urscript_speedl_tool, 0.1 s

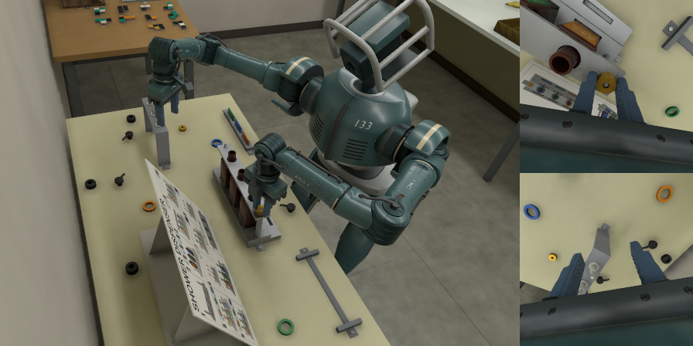R -200 765 1011, 0 100 0, -40 0 -92, 62. L 83 851 750, 0 100 0, 70 0 -72, 26. Base. Camera 995, 6 69 72, 100 -9 0

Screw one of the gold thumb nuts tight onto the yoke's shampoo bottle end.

speedl(in_tool([0.000, 0.000, 0.000, 0.00, 0.00, 0.00]), a=5) # right
rq_move(110) # right
speedl(in_tool([0.000, 0.000, 0.000, -0.01, 0.00, 2.03]), a=5) # left
rq_move(255) # left
set_base([0.000, 0.000, 0.00])
